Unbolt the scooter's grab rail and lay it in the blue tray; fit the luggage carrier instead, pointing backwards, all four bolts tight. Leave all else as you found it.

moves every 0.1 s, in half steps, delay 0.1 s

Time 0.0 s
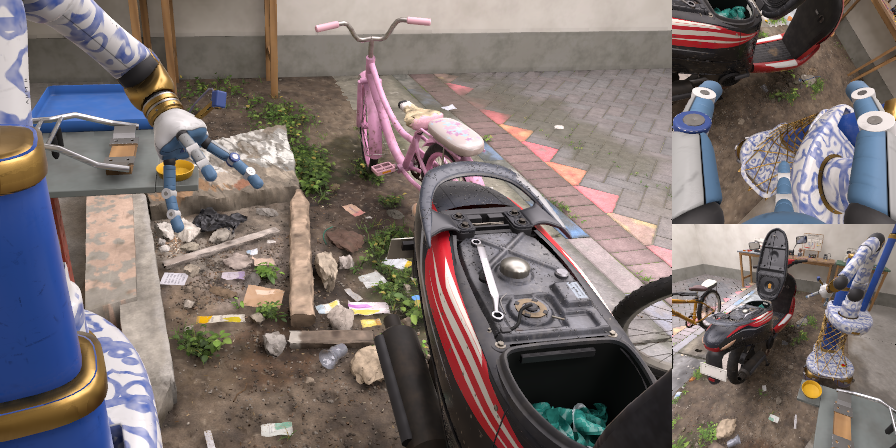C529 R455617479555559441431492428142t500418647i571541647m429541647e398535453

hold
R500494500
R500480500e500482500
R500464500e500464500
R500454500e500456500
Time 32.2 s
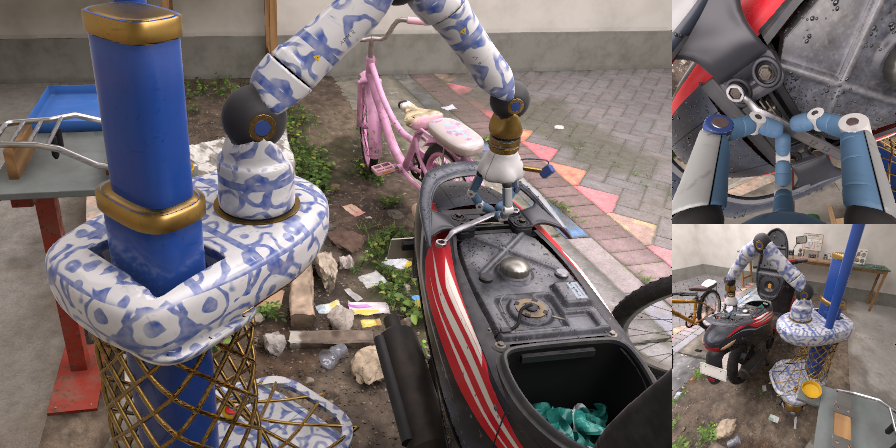C529 R588663555505600504423506436010t500490629i515508633m489505633e526546544

R496500495503498497500
R496500495503500497500
R497500497
hold
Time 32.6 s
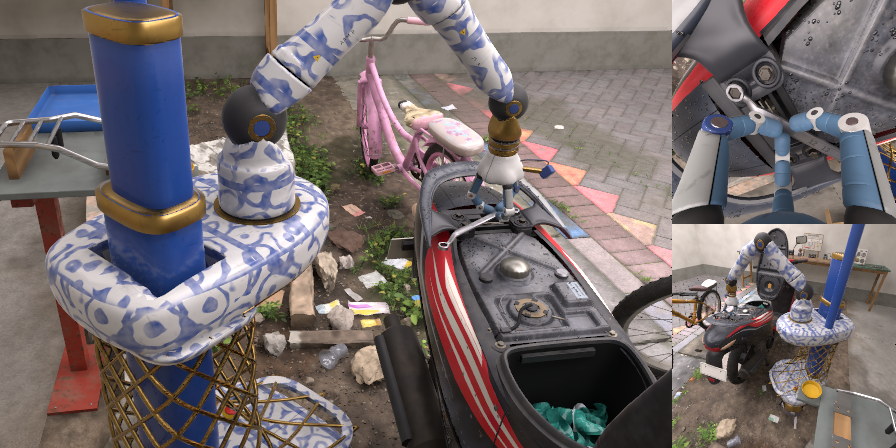C529 R588663555507600506424509436010t500489629i515507633m489504633e526545542

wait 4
Rt500498502i496499497m504500497
Rt500495503i499501498m499503498
Rt500491503i503503499m494506499
Rt500489504i504504500m492506500
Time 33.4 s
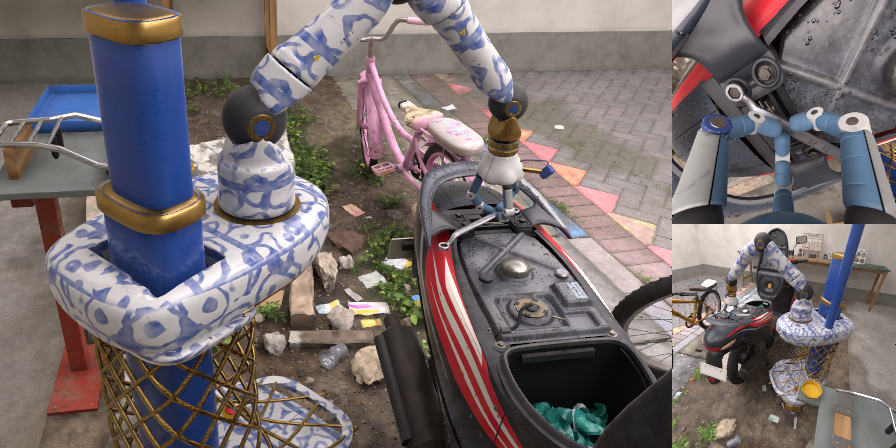C529 R587663554507600506424509436015t500486630i516508633m487507632e526545542

Rt500490503i504504500m493505501
Rt500495502i502502501
Ri501501500m499501500
hold
R500498500
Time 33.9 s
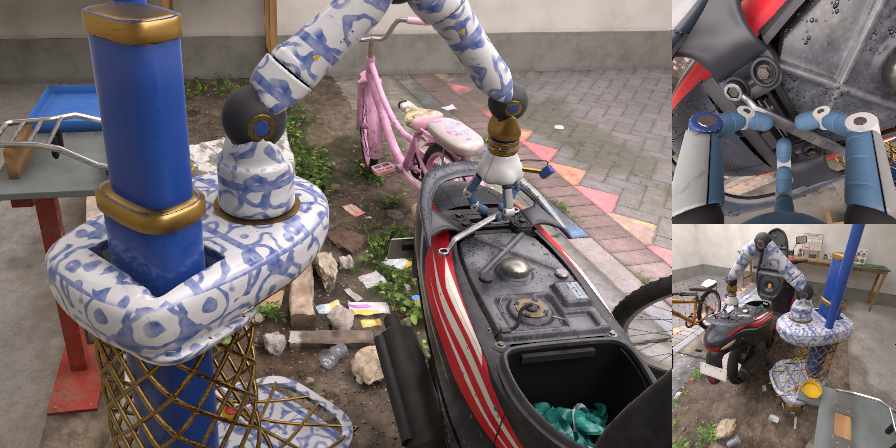C529 R587663554507600506424509436029t500478632i519511633m481511633e526545542

R500494500
R496486498
R492478494500498500500t500501500
R478476484t500501499
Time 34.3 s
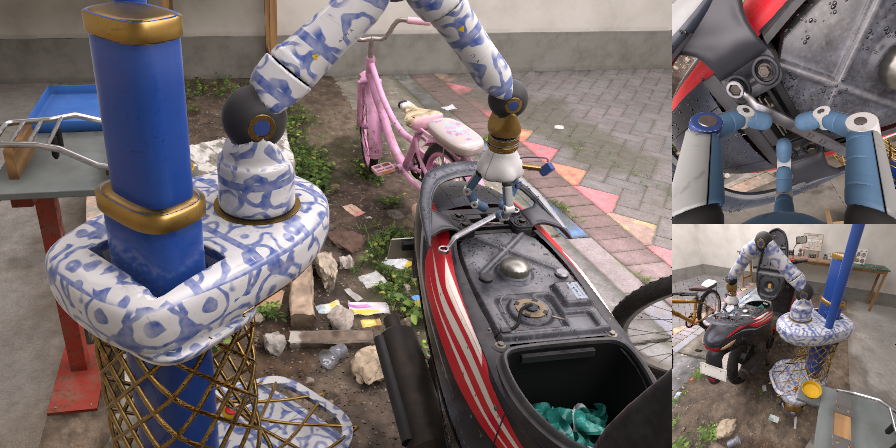C529 R586660554507600506424509435029t500477633i519511633m481511633e524543542

R459482472498498501500e473468475
R439490457498496501500
R422496446498494501500
R415502441500492503500
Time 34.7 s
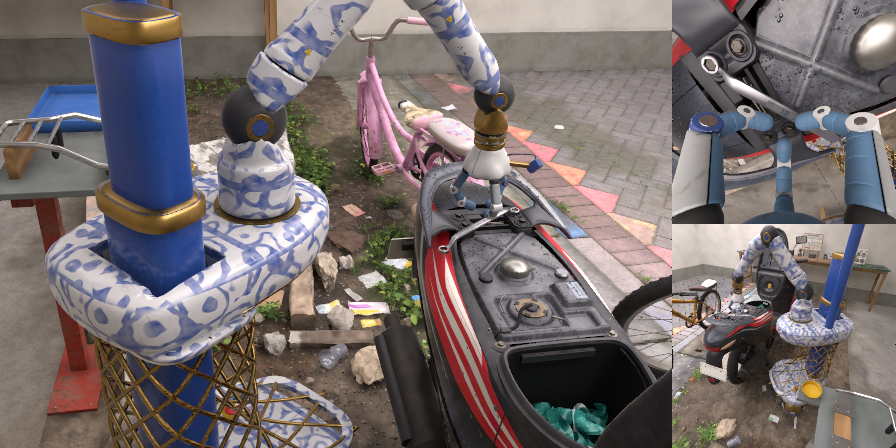C529 R571658544507600506427509432028t500478632i519511633m481511633e517535536

R417506444500494503500
R426514451498496501500
R436520463498496501500
R445526473
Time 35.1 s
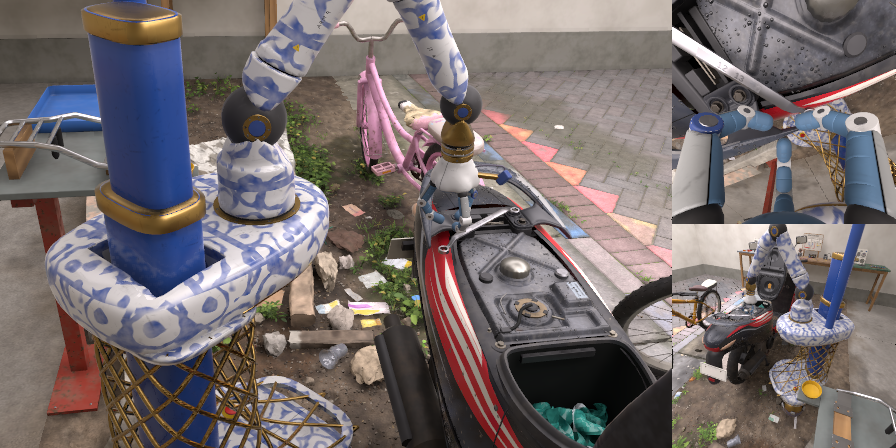C529 R558661535506600505429508430028t500478632i519511633m481511633e511530530

R453532480
R464534483
R474534488
R483528493
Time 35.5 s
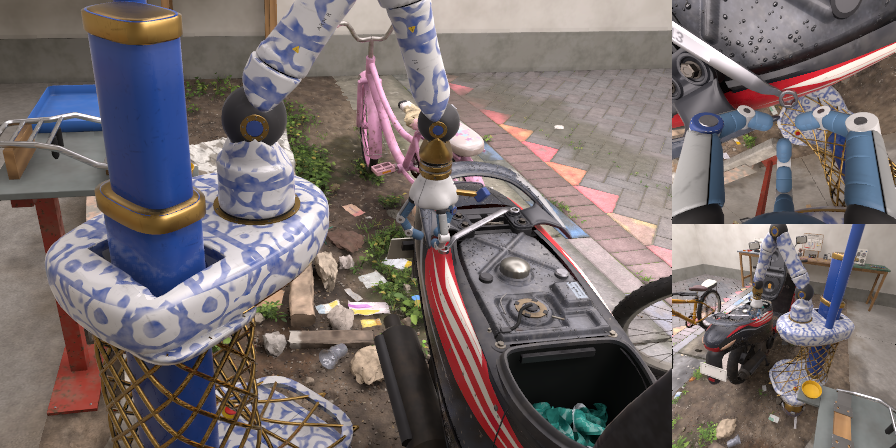C529 R549668531505600505429508430028t500478632i519511633m481511633e513532527

R493522495
R500516497
R503508497
R500506497
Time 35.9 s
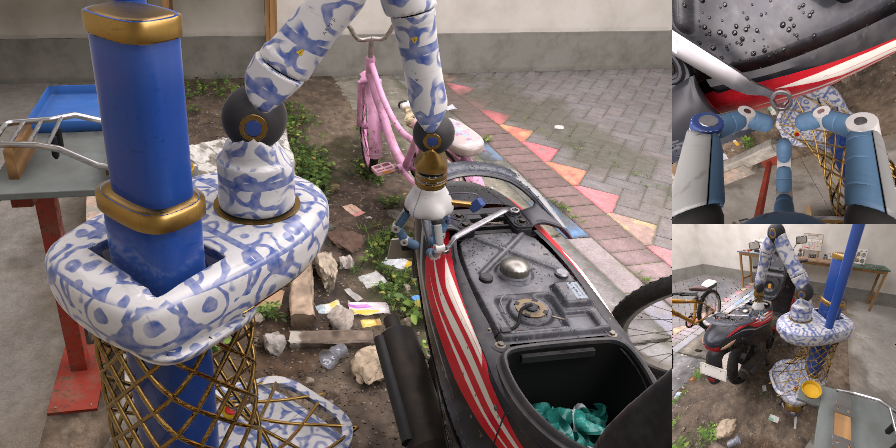C529 R549671530506600505429508430028t500479631i519511633m481511633e516533526

Rt500499502
hold
hold
R502506496t500498503
R506510489
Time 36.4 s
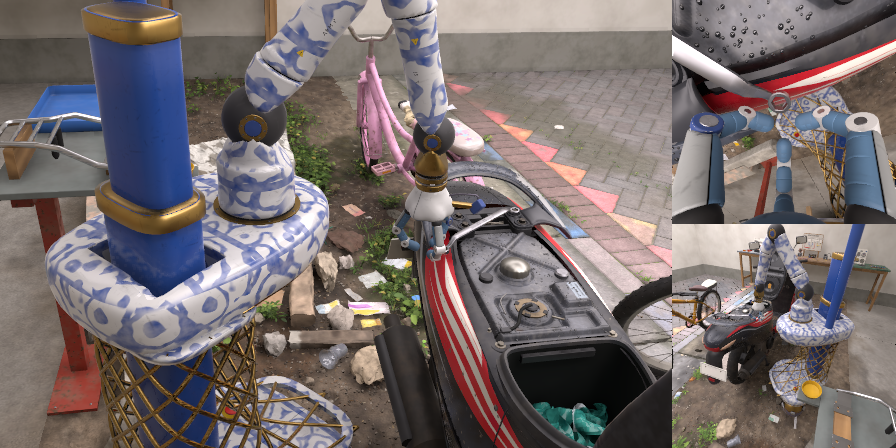C529 R549672529505600505429508430028t500478633i519511633m481511633e517534526

R508510488t500498503
R509506486t500500499
R509502486
R509498486
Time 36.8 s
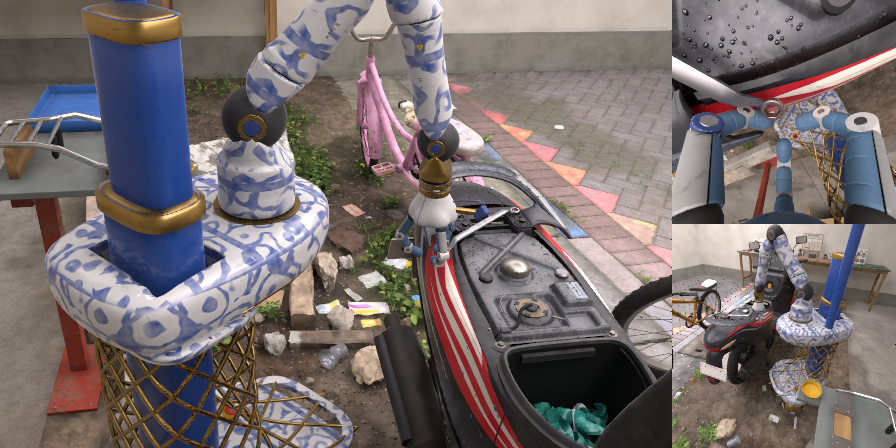C529 R551674527505600505429507430029t500478633i519511633m481511633e519536524

R509492486
R512490487
R514490485500496500500t500501500
R514490485500494500500
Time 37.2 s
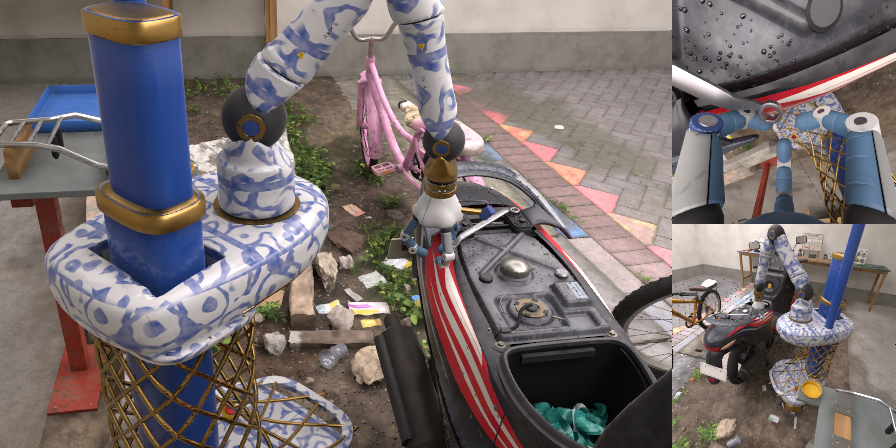C529 R553672524505600505430507429028t500478632i519511633m481511633e518535522

R514490485500494500500
R514492485500494500500
R514496485500496500500
R517498486500496500500
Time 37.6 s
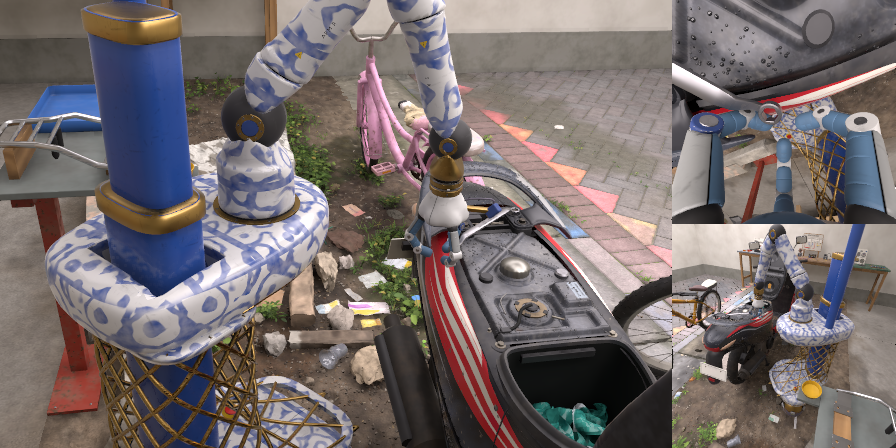C529 R554670523504600506434507425028t500478632i519511633m481511633e518535521

R517498486
R517498486500500497500
hold
hold
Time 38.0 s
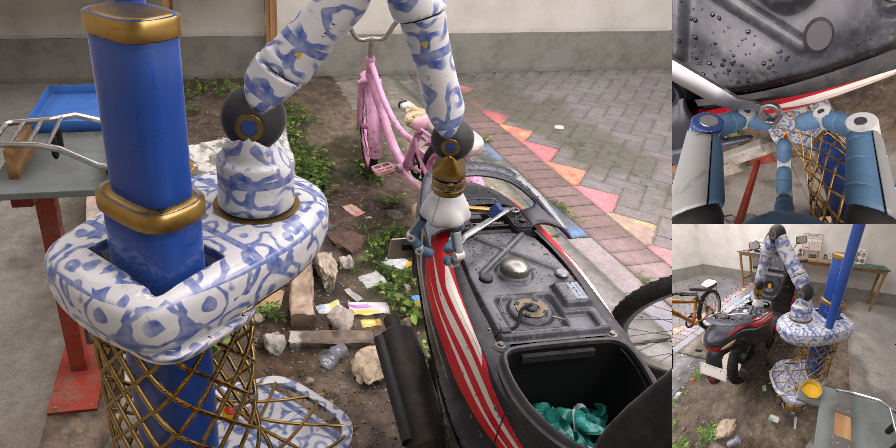C529 R555670522505600506437507423028t500478633i519511633m481511633e518535520

R516498488500504500500
hold
hold
R517498483
